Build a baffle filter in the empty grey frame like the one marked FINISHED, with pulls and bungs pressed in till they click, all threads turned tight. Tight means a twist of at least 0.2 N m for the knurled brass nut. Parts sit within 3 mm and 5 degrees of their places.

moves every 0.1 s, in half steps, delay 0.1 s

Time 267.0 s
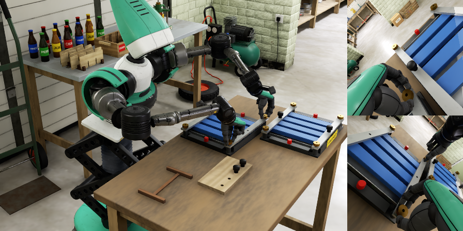C527 R548721620500600501551500586020t516530623i523564625m506564624r490541565l479539559e464669560 L594721675501600499427500432019t515469624i523436625m506435625r490459565l479461558e550665740

R498498501500564500500t501515496i499493498m499495498r500500497l500500497 L499498503500564500500i499508498m500511496r500500497e483492554
R498498501500576500500t501511497i500494499m499496499r500500497 L499498503500576500500m500510496l500500498
R500500500500580500500t502513496i499493498m500495498r500500497l500500498 L499498503500582500500t499481493r500500497l500500498
R501500502500582500500t502515495i499492497m500494497r500500497l501501498 L499500503500584500500l500500498
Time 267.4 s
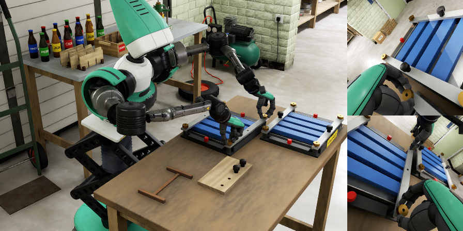C527 R548721620500600500581500558018t514531623i524564625m506564624r490540561l479539555e460663559 L594721676501600500406501467016t517468624i524438625m506436625r490460561l479460555e547664750

R501500502500584500500t503517495i498491497m500493497l501501498 L501500502500584500500
R501500502500590500500r500501498l500501498 L501500502501590502500t498482494r500499497l500499498
R501500502500598500500t503518494i499490497m500492497r500501498 L501500502499598503500e468506551
R501498502498598501500l500501499 L501500502498598501500
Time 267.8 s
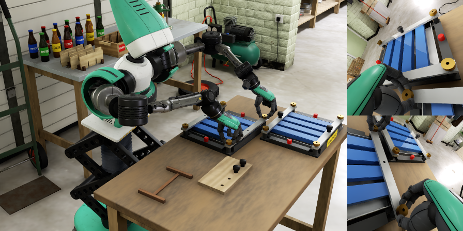C527 R548721621500600500600500499018t515531623i523564625m506564624r490541558l479540553e464658562 L593721676500600501404500530016t517468624i524438625m506436625r490459558l479460553e540668763

R503498501499594503500e569484554 L501500502497594499500t498482494r500499499l500499499
R503500501501592502500r499501499l500501499 L501500502498590501500
R502500499498590501500 L501500502498588501500
R502500499498590501500e558500560 L503500501498590501500t498482494r499499499
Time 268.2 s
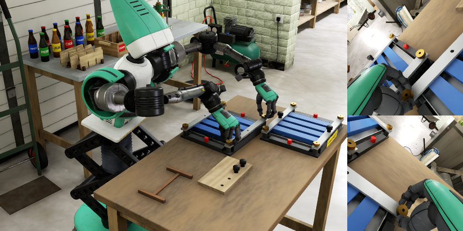C527 R548721621500600501575500434017t514531624i524563625m506563624r490542557l479542551e477655572 L593721676500600501446500584016t517468624i524438625m506436625r490458556l478458551e537669768

R502500499499596503500e558502567 L503500501498596501500
R502500499501606502500e554498573 L503500501498604501500
R500500500501612502500e549496576 L504500498498612501500
R500500500499612503500t504518494i498492498m499493498r500501499e537486575 L504500498500614500500t498483494
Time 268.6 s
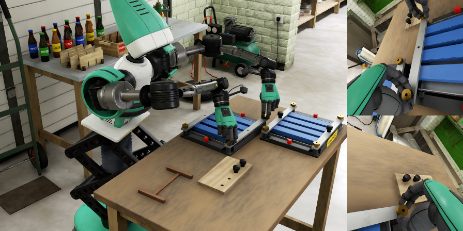C527 R548721621501600500513500401017t514530624i524563624m506563624r490542556l478542551e489655586 L594721676501600500514499599016t516468624i524438625m506436625r490457556l478458551e543671760

R500500500500596504500t502509498i499496499m500497499r500501500e529484568 L501500497500596500500t499492498i499504499m500505499
R500500500501572502500t500499500i501500500m501500500r500499500e518490547 L501500497499572503500t500501500i499500500m500500501
R500500500503542501500i500501500m500501500r500499500 L501500497501544502500i500499500m500499500
R500500500503518501500t500499500i500502500m500501500 Lt499501500i500498500m500498500
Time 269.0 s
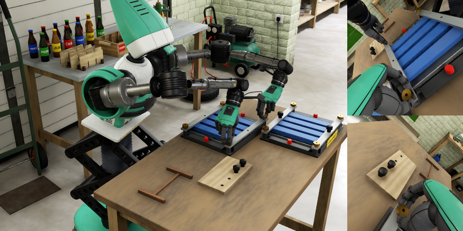C527 R548721621500600499447499415019t514530624i524563625m506564624r490542556l478542551e495652599 L594721676501600499574500567018t517469624i524437625m506435625r490457556l478458551e550672741

Rt501499500i500503500m500502500 L499500498500504500500t499501500i500498500m500497500
Rt501498500i500503500m500502500 Lt499502500i500497500m500496500
Rt501498500i500501500 Lt499503500m500498500
Rt500498500i500501500m500501500r500499502l500499502
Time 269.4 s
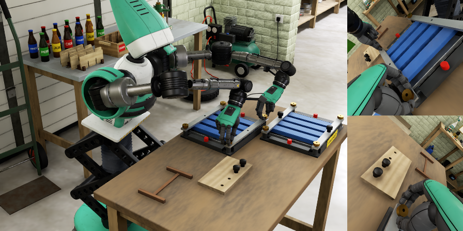C527 R548721621500600500440500420024t514527624i525566625m507566625r490542556l478542551e495653600 L594721676501600500579500561024t517472624i524434625m506432625r490457556l478458551e551672738

R500498500500498500500t500498500i500502500m500502500r500499506l500499503 L500498500500498500500r500500501
R500498500500476500500i499502500r500499505l501498506 L500498500500476500500t499502500i500499500r500503503l500500503
R498498501500446500500m500502501l500499504e485474485 L500498500500448500500i500498500r500502506l501502505
R496498502500420500500r500500502l500500503 L499498503500422500500r500501504l501503504
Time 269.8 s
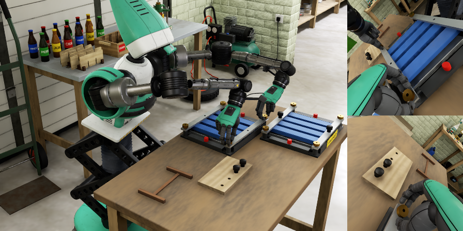C527 R549721620499600500451500413029t514525624i524568625m506568625r490540561l478540556e494650598 L594721676501600500571500570028t516474624i524432625m506431625r490459558l478458553e550672744

R497496499499402498500t501499500r500500502l500500502 L497498504499402498500m501499500r500500502l501502504e462492599
R497496499499394498500r500500502 L496496502499392498500r500499504l500501504
R497498499500394500500r500500502e452468446 L496496500499392498500l500500503
R497500499500400500500r500500502l501500501 L496498497497398499500r500500502
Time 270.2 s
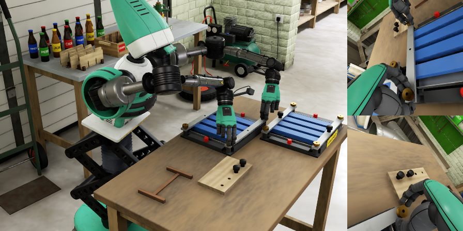C527 R548721621500600500512500401030t515524624i523569625m506569626r490540563l478540558e488645591 L594721676501600501516499599029t515475624i524431625m506431625r490460562l479461558e543671759

R497500499500406500500r500500502 L499498498497406499500r500500502
R497500499500412500500e445496443 L499500498499410498500
R499500498500412500500l500499501 L499498498500412500500r500500501
R499500498500412500500 L499498498500410500500e503486496
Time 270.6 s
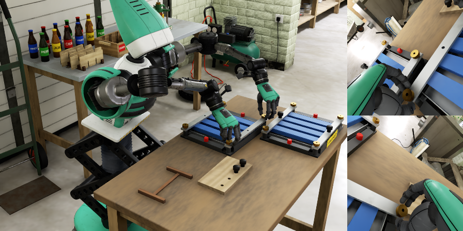C527 R548721621500600500575500434030t515524624i523569625m506569626r490540566l479540559e476642578 L594721676501600500447500585030t515475624i524431625m507430625r490459566l478461559e537669768

R499500498502410499500 L499498498499408498500
R499500498502408499500e446522454 L499498498499406498500
R501500497501410502500 L501500497500408500500e533484447
R503498496501418502500 L502500499502414499500
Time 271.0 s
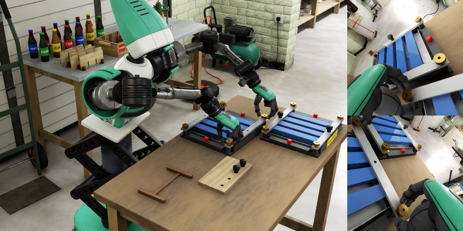C527 R547721621500600499600500505030t515524624i523569625m506569626r490540566l479539560e462647565 L593720676500600499403501525030t515475624i524431625m507430625r490459566l478461559e541666762

R503500496502424499500 L503500501503422501500
R502498499502426499500e493564474 L500500500501424502500e528486433
R501500502502424499500e507588478 L498500501501422502500
R500500500503422501500e519598490 L497498499503420501500
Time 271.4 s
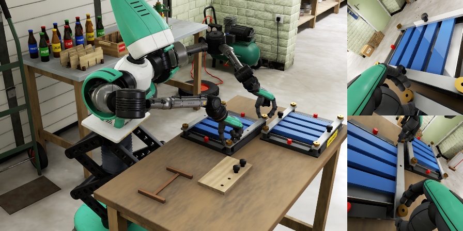C527 R548721621500600499581501559030t515524624i523569625m506569626r490540566l479539560e461659560 L594720676501600498406500466030t515475624i524431625m507430625r490459566l478461559e547663749

R499504498501412502500e534594505 L499504498503412501500
R501500497500400500500i500501501m500499500 L502502499501400502500m500501500e518490409
R501500502502402499500t500505501i500496501m500493500 L500502500501402502500t500494500i500505500m500507500e508470412
R499498503502416499500t500510501i500490501m500489500 L500496500501416502500t500489500i500511500m500512500e500464423
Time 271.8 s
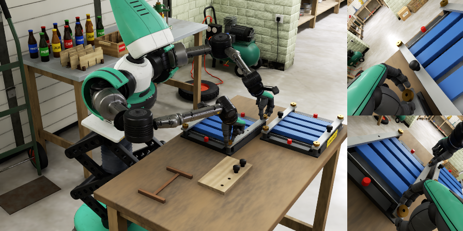C527 R548722620499600499534501594030t515524624i524569625m506569626r490540566l479539560e468673562 L594721676500600499441499419030t515475624i524431625m507430625r490459566l478461559e551663735

R498500501500444500500t500511500i500494499m500494499 L498498501500446500500t500495500i500506500m500502499e497474452
R500502500500474500500t500500499i500493499m500500499 L498498501500478500500t501492497i499501499m499504497r500500499
Rt500513495i499493497m499492496r500500499l500500499 L497500499t503479492i498505497m499509494r500500497l501500497
Rt501525490i498488496m499486494r500500497l501500497 Lt503479492i498507497m499510496
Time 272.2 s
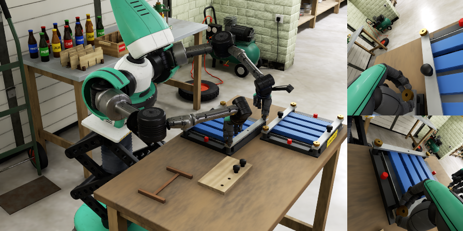C527 R548722620499600501491499600019t516529625i524562625m506564626r490540566l479539560e477675568 L594721676500600499479499402020t515471625i524436625m506435625r490459566l478461559e550657725

Ri498490496m499487495 L500498500500500500500r500500497
Rt501523492r500500497l501501497 Lt502480493i499510497m500511496r500500497l501499498
Rr500500497l501501497 L499498503l501499498
Lr500500497l500500498
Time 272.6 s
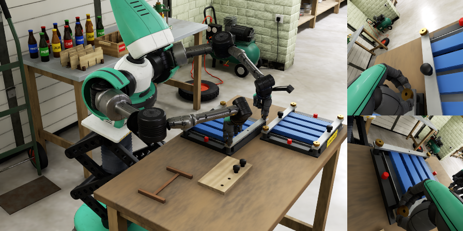C527 R548722620499600501491499600016t516530624i524560625m505562625r490540563l479539557e477675568 L594721675500600499479499402017t515468624i524436625m506436625r490459562l479461556e550657724

R500500500499504498500r500500497l500500498 L501498502500506500500l500500498
R502500499497516499500t501526490i498489496m500487494l500500498 L501500502500530500500r500499497l500500498
R502500499497536499500t501529489i498488496m500485494r500501497l500500498 L501500502500560500500
R502502499498570501500t502531487i498486495m500484493l500501498 L501500502500586500500t502476491i498510497m499511496r500499498l500499498e490484564
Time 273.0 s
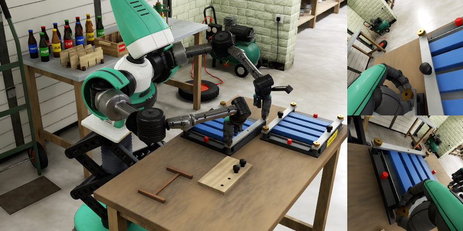C527 R548722620499600500499500600016t516531624i523560625m506562625r490540559l479540553e474675566 L594721675500600499464500407017t515469624i524437625m507437624r490459558l479460553e550656729

R501502497500596500500 L501500502500602500500t503473489i498512496m499512495r500499498
R501500497500600500500t501531487m499483492r500501499l500501499e439460466 L499500503500602500500t503470488i498513496m499514495e480492587
R501502497500594500500l500501499 L501500502500594500500m500513495r500499499l500499499
R501500497499576498500e467454488 L500500500500596500500
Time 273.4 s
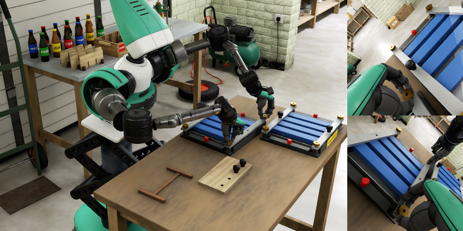C527 R548722621499600499554501584015t515531624i524560625m507563625r490541557l479541552e464670560 L593721676500600500416500446016t516469624i524437625m506438624r490458556l478459551e547655742

R501500497501554497500t504531487r499501499 L500500500500604500500i497514495m500511495
R503500496500532500500 L500500500498600501500e462520583
L500500500497584499500
R502500495500504500500 L501500497497556499500
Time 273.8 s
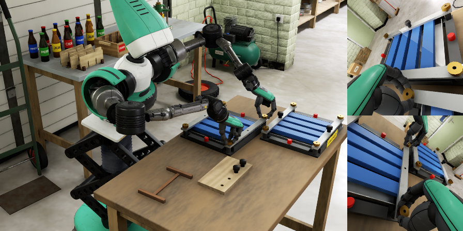C527 R548722621500600500584500555015t512531624i524559625m506564626r490542556l478542551e460664559 L593721676500600500401500515016t517468624i523436625m506439625r490457556l478458551e541658760

L501500497499524498500
Rt507531487m499481491r500501499 L500500496500506500500t500471487i499516494
hold
hold
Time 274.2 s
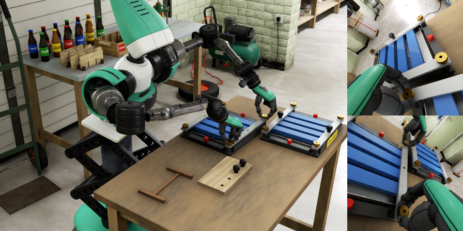C527 R548722621500600500584500554015t512531624i524559625m506564626r490542556l478542551e460664559 L594721676501600500408501539016t518468624i523436625m506439624r490457556l478458551e538660765

R502500495500510500500 L498500496500508500500
R502500495500524500500 L498500496500522500500t499471488
R502500495500532500500e500478504 L498500496498532501500
R502500495498536501500t508531486 L498500496498534501500
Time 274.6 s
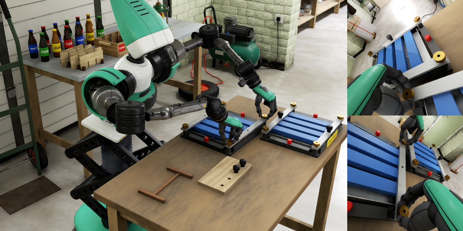C527 R548722621500600500588500547015t513531624i524559625m506564626r490543556l478542551e460663559 L594721676501600500411501546016t517468624i524436625m506439624r490457556l478458551e538661766

R502500495498536501500 L498500496500534500500
R502500495500536500500 L498500496500534500500
R502500495500528500500 L498500496500526500500
Rt510531487i496487495
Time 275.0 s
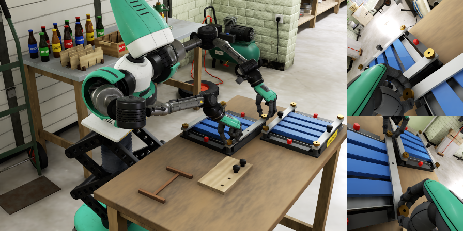C527 R548722621500600500598500522014t511532623i525559625m505563625r490543556l478542551e461659560 L594721677501600500427501568016t517468624i524435625m506439624r490457556l478458551e536663768

hold
L497500495499502503500
Rt512531487
Lt498472487m500509496
